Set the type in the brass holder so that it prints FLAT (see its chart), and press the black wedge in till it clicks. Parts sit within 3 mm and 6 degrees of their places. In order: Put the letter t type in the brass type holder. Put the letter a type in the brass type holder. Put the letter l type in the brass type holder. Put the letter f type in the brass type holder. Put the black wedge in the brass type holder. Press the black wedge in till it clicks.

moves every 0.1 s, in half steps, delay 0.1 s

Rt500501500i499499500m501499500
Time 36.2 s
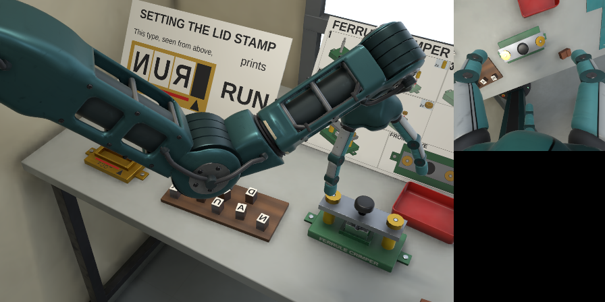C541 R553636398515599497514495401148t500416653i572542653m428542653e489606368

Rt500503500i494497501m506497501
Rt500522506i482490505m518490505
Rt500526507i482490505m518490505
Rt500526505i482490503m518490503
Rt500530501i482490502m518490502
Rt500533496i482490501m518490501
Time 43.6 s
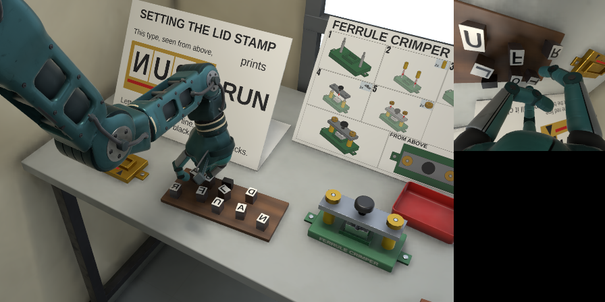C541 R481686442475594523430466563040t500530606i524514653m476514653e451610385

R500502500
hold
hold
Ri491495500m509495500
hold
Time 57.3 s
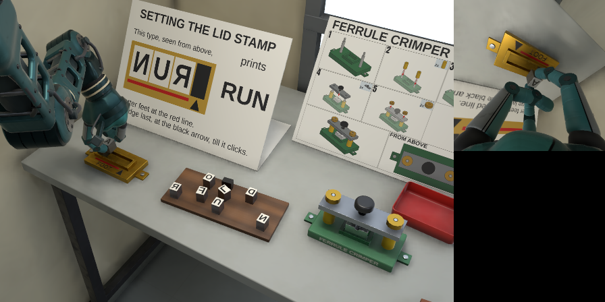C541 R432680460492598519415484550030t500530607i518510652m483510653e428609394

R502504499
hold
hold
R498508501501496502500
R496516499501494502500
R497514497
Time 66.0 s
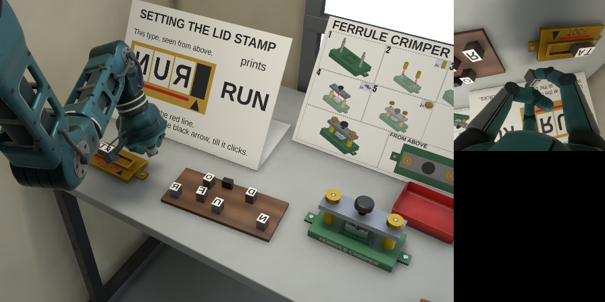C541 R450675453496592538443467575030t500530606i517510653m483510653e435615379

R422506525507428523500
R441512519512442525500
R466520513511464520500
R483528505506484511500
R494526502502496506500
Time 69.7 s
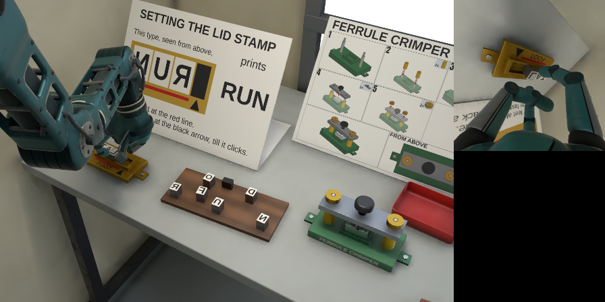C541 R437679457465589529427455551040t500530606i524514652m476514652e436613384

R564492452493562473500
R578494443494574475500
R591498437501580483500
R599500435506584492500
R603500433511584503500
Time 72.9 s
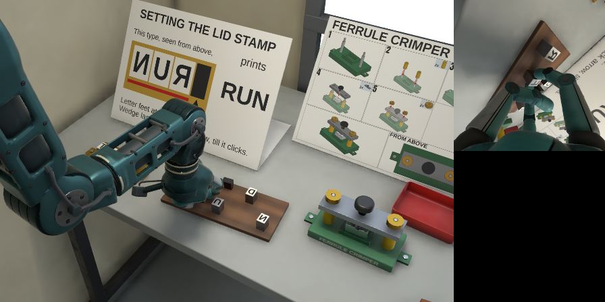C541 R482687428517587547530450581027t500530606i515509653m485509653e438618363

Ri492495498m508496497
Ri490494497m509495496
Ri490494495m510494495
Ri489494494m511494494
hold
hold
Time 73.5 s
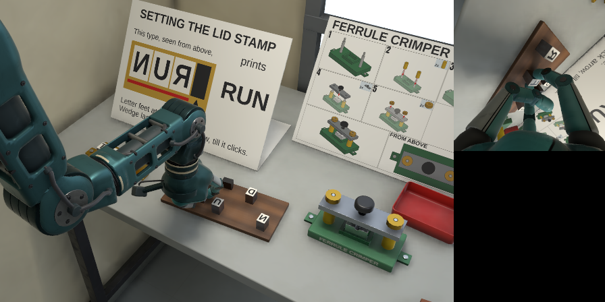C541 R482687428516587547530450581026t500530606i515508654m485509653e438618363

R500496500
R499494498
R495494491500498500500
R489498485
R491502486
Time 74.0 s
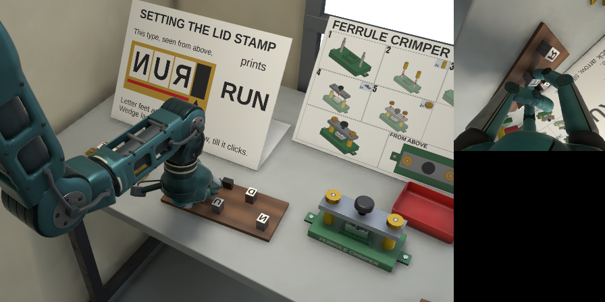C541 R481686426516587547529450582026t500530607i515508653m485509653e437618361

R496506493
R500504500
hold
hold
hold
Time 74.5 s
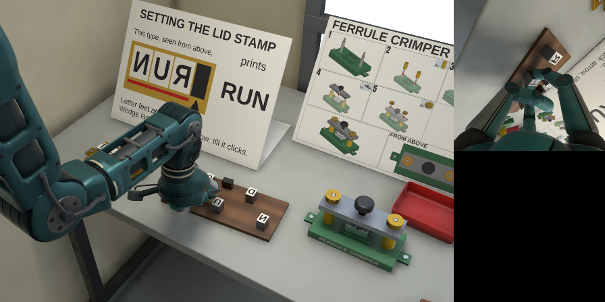C541 R480687425516587547529450582026t500530606i515508653m485509653e437618360

Ri509505500m491505500
Ri507504499m493504499
Ri507504499m493504499
Ri507504500m493504500
Ri504502500m496502500
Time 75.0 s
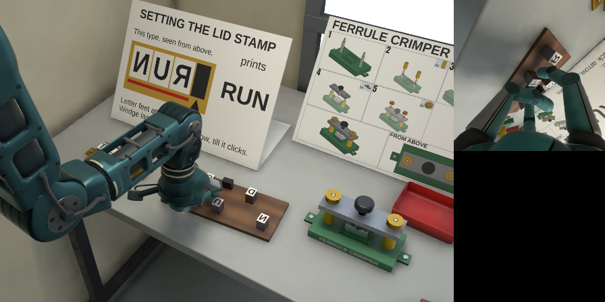C541 R480687425516587547529450582037t500530606i522513652m478513652e437618360

Ri502501500m499501500
Rm501500500
R500502500
hold
hold
hold
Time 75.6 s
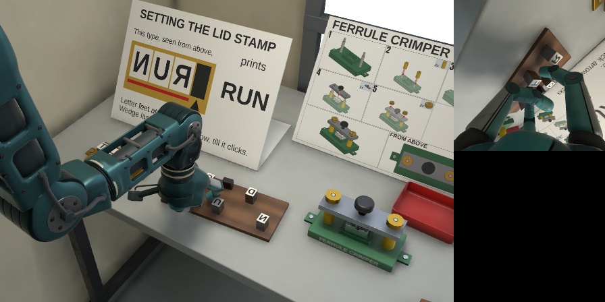C541 R480687425516587547529450582040t500530606i524514652m476514652e437618361

R500478500497496499500
R501460502494490496500
R501466504486476490500
R502482506478460484500
R504492507473442481500
R504494507472432479500
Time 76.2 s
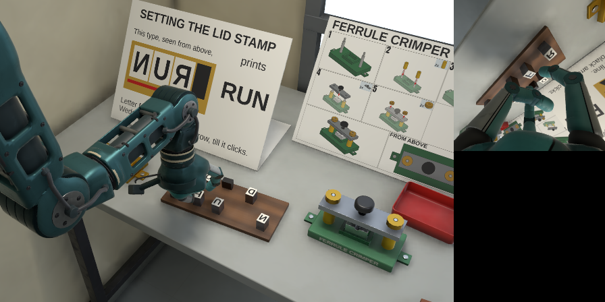C541 R481681426514591540506459591040t500530607i524514652m476514652e438617364

R506496504474424483500
R506496504475420489500
R508498506479418498500
R509500503483418505500
R513502502488420514500
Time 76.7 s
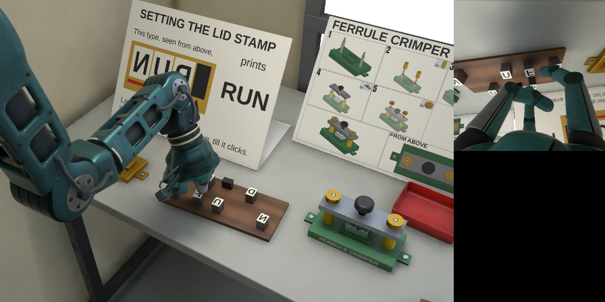C541 R482680427499597525441479578040t500530606i524514652m476514652e440617369

R513504502492426521500
R511506503497438524500
R509508501499450523500
R506514500500468515500
R504522499501484508500
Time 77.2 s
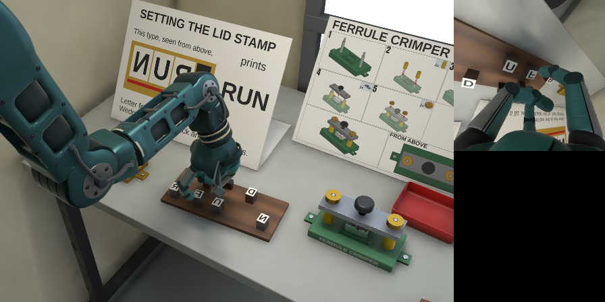C541 R484682427470595512412468536040t500530606i524514652m476514652e447615374

R499526498
R500522500
hold
R500504500
hold
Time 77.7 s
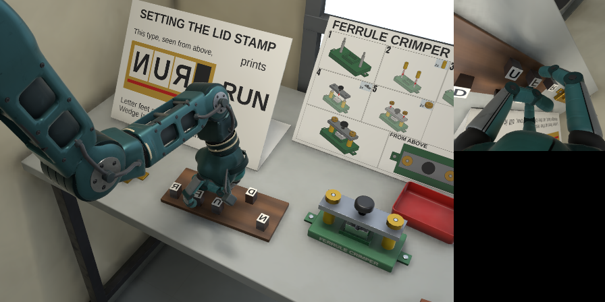C541 R484687427468594511412466532040t500530606i524514652m476514652e448614375

hold
Ri493496500m507496500
hold
hold
hold
Ri497498500m502499500
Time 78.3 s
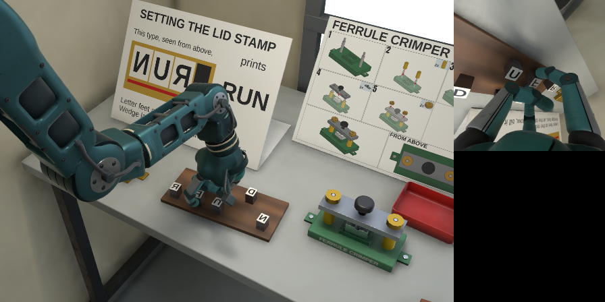C541 R484687427468594511412466532031t500530606i518511653m482510653e448614375

Ri496498499m503499500
Ri495497499m503498500
Ri494497498m504498499
Ri494496497m504497499
Rm505497498
hold
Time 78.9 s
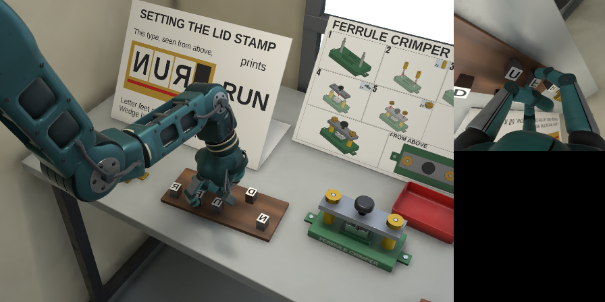C541 R484687427468594511412466532030t500530607i517510653m482510653e448614375

hold
R500476500
R497454503501500497500
R478448511505502490500
R453456523508508480500
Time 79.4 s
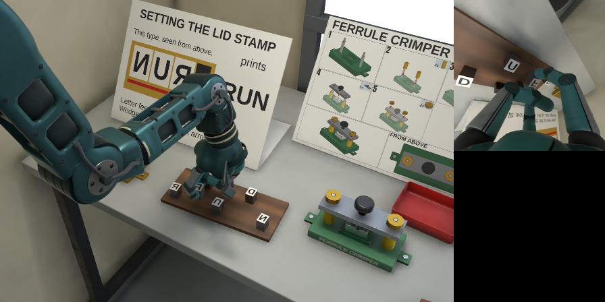C541 R483679428471595513411468532030t500530606i517510653m482510653e445615373

R424466539512512473500
R404476554516516472500
R394490561517516480500
R393498566514516491500
R396504567508514506500
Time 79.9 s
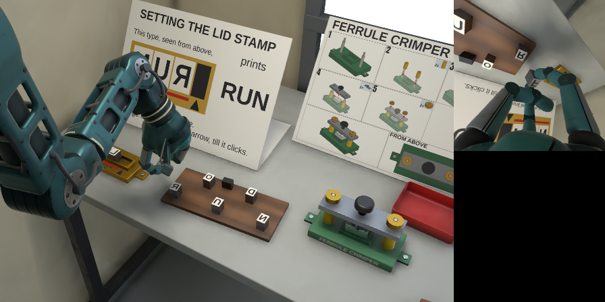C541 R460674442493596527411482541030t500530606i517510653m482510653e435617369

R401506565505512517500
R416510558502510525500
R433512547500506525500
R460518527500504519500
R483526512
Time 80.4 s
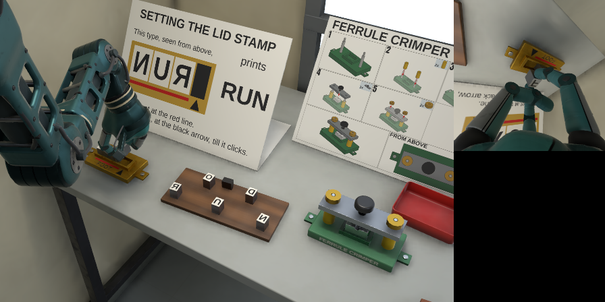C541 R440677455480593530418467548030t500530607i517510653m482510653e434614380

R497526503
R500518500
R502510499
hold
hold
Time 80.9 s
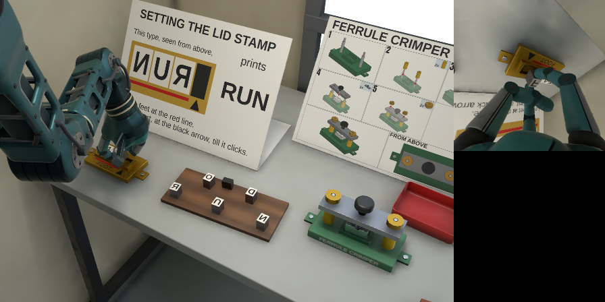C541 R439681455479593530419466548030t500530606i517510653m482510653e434614381

R500500500
hold
R498506501501500502500
R498512501501502502500
R497512499
R497508497
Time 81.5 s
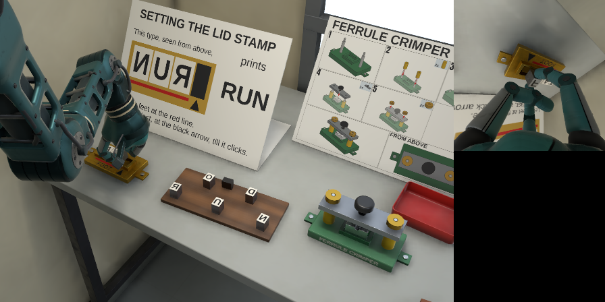C541 R439683455478593530420465548030t500530606i517510653m482510653e434614381

R497508499495500504500
R499510504488500508500
R500510506484500509500i501500500m501499499
R500508506486500509500m502499498
Rm503498497
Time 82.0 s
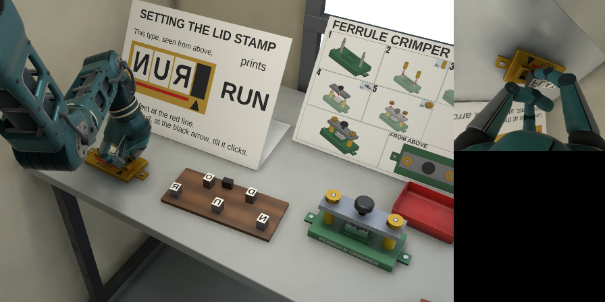C541 R439685456473594523421465551031t500530606i518510653m482511653e435611388

hold
Ri498499499m504498497
Ri497498498m504498498
Ri504503499m495503499
Ri508505499m493504498
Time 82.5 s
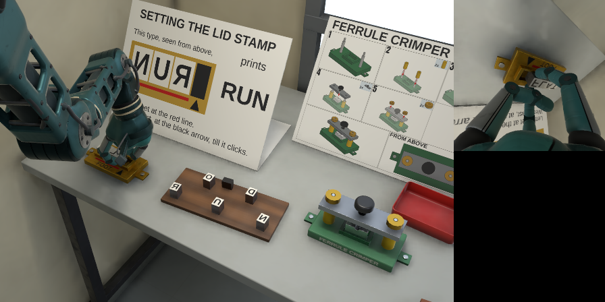C541 R439686456472594521422465552030t500530607i518510652m482510651e435611389

Ri509505499m493504498
Ri506503501m494504501
Ri501500501m498501502
Ri498499501
Rm502499501
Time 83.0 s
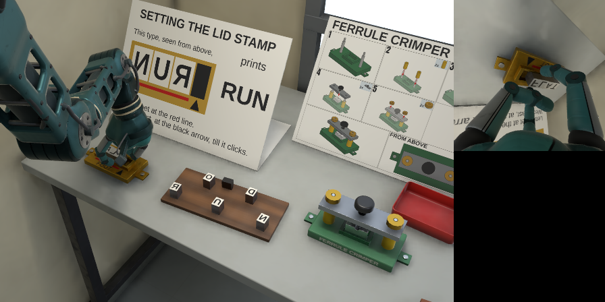C541 R439686456472594521422465552042t500530606i526515653m475515651e435611389

Ri498499500m502499501
hold
hold
R500476500
R508454499499498496500
R536458488501498485500
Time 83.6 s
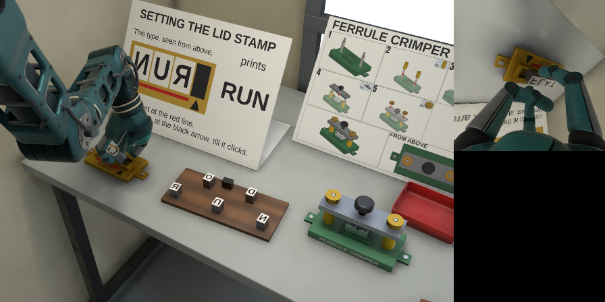C541 R439681456473594521421466552040t500530606i524514652m476514652e435611388

R566474477505498471500
R594486466505496463500
R610488465500492462500
R621490463493492464500
R622492463488492468500
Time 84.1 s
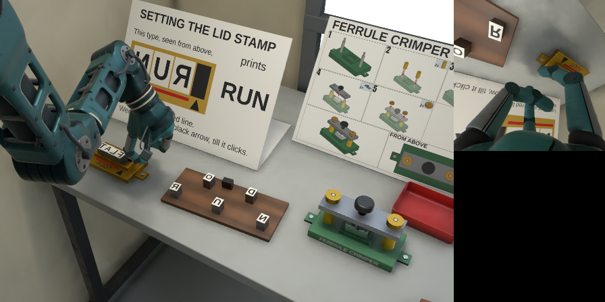C541 R464676448500598521412490547040t500530606i524514652m476514652e437614379

R623496465479492475500
R624500467472492479500
R611500473470492484500
R593504476469494489500
R562508484477496493500
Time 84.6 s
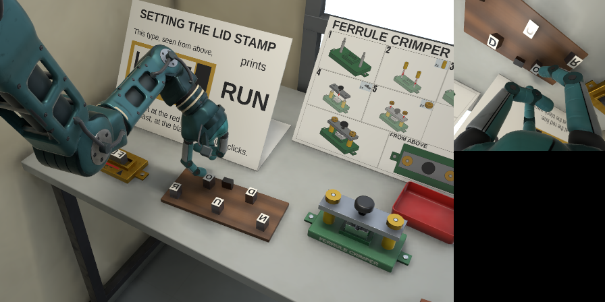C541 R493676439515599499409514540039t500530607i524514652m476514652e445611386

R537514492486498496500
R515518495
R504518499
R498512501
hold
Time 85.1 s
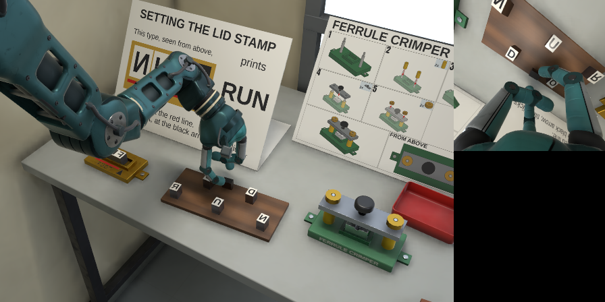C541 R498680438516598493409518538039t500530606i524514652m476514652e448609390

hold
R500500500
hold
R499508498
R499518498498502501500
R499522498
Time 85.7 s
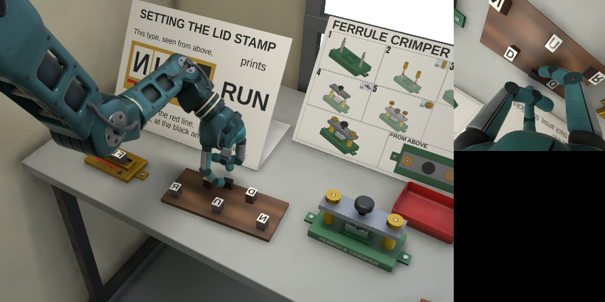C541 R498682437516598493409518539040t500530606i524514652m476514652e448609391

R500522500
R500518500
R500510500
R500504500
hold
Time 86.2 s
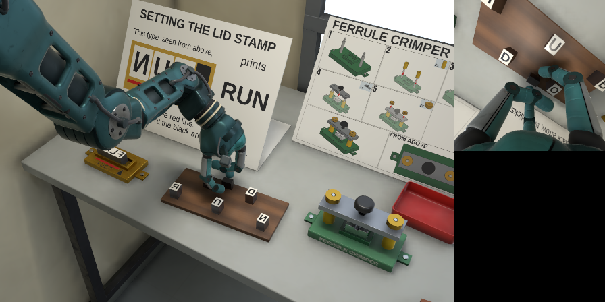C541 R498686437516598492410518539040t500530606i524514652m476514652e449608393

hold
hold
Ri492495500m508495501
Ri492496501m507496501
Ri492495500m508495500
Ri493496499m507496499
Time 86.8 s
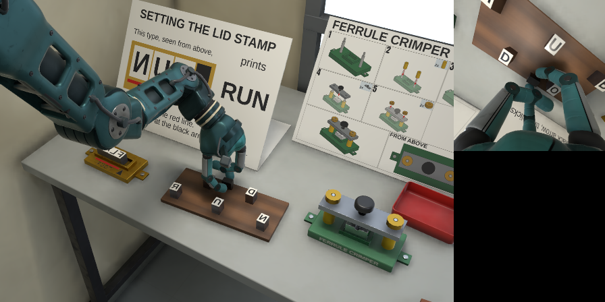C541 R498686437516598492410518539029t500530606i517510653m483510653e449608393

Ri495497499
hold
Ri496498499m504498499
Ri494497499m506497498
Ri493496498m507496497
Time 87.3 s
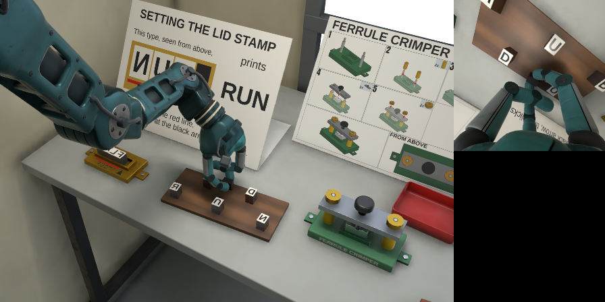C541 R498686437516598492410518539024t500530607i514508653m486508653e449608393

Ri492495497m508495496
Ri491495496m509495496
Ri491495495m510494495
hold
R500496500
R500494500500496500500
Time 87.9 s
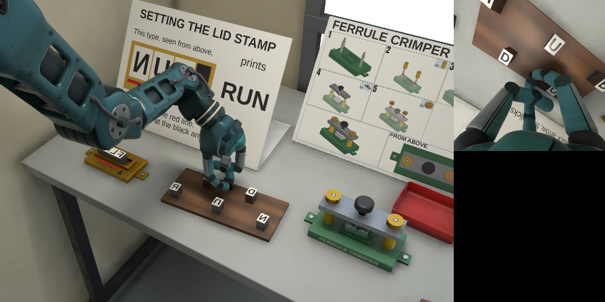C541 R498685437516598492410518539023t500530607i513507653m487508653e449608392

R502494499500474500500
R503498501500450500500
R502500499500438500500
R502500499502436499500
R502500499503436501500
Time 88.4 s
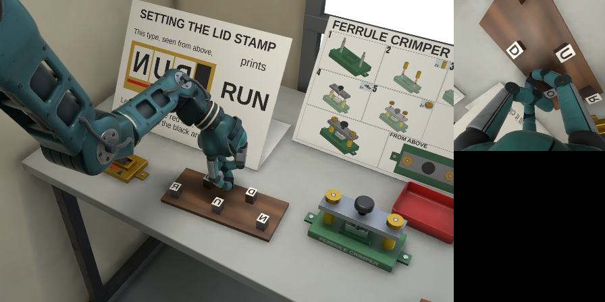C541 R499685438517598499402517500023t500530606i513507653m487508653e444613381

R503500501502440499500
R501504502502460499500
R500508500
hold
hold
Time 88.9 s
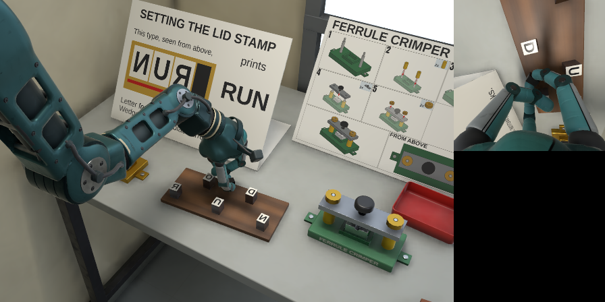C541 R499686438517598505406517471023t500530606i513507653m487508653e443615374

hold
hold
Ri508505500m492505500
Ri507504499m493504499
Ri507504499m493504499
Ri509505500m491505500
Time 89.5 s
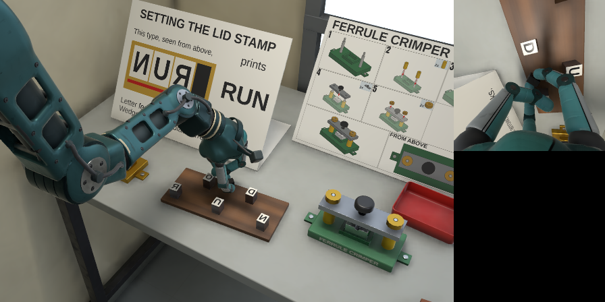C541 R499686438517598505406517472031t500530607i518510652m482510652e443615374

Ri506503500m494503500
Ri503502500m497502500
hold
hold
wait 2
R500480500500504500500
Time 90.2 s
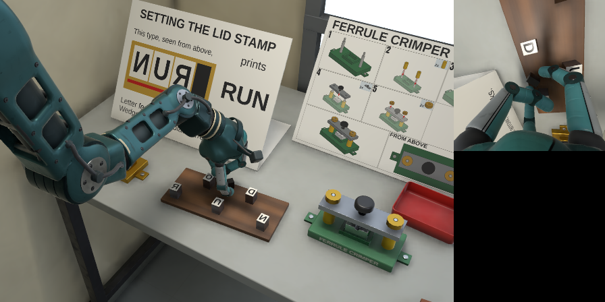C541 R499686438517598505406517472040t500530606i524514652m476514652e443615374

R499462498504510501500
R499468496513526502500
R498486494520544504500
R498494494527558506500
R498498494529568512500
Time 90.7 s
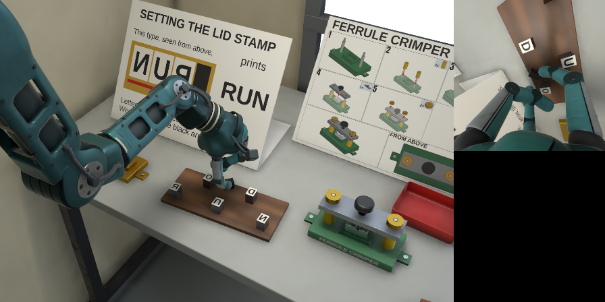C541 R499680438517598512402517496040t500530606i524514652m476514652e441616372

R498500492529576518500
R498500494526578523500
R500502494522578531500
R502504493518576536500
R502504493513572542500
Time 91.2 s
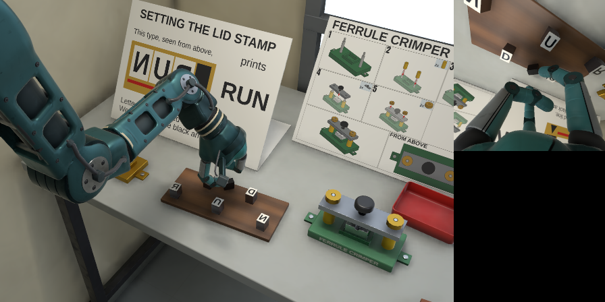C541 R498680436510596526421492561040t500530607i524514652m476514652e446614376

R502506493510568543500
R503506495507558542500
R503508495503546535500
R503516497501528523500
R501524497500514513500
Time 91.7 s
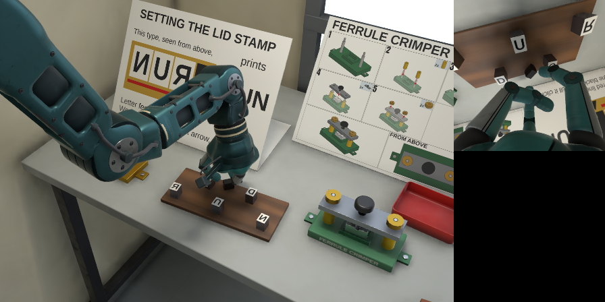C541 R498682435493594532469467589040t500530606i524514652m476514652e456610382

R500526500
R500522500
R500512500
hold
hold
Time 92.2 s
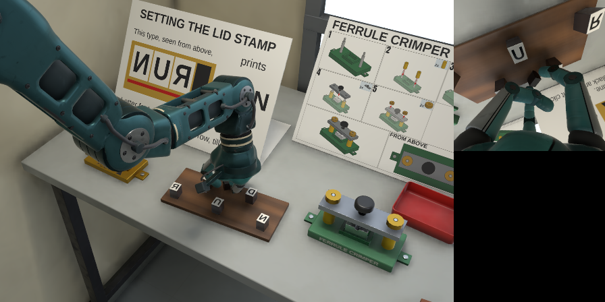C541 R498687435491594532474466590040t500530606i524514652m476514652e457609384

hold
Ri493496500m507496500
hold
hold
hold
Ri498499500m502499500
